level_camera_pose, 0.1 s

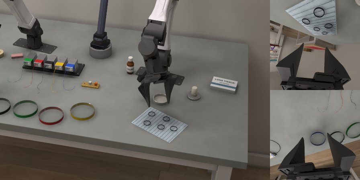R -547 960 1443, 5 100 3, 92 -3 -39, 75. L 108 992 1252, 24 65 -72, 95 -1 30, 69. Camera 1079, 1 60 80, 100 -2 0
R363740611505600503592497461075 L527748563524565428595499530069

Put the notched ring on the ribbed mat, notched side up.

done
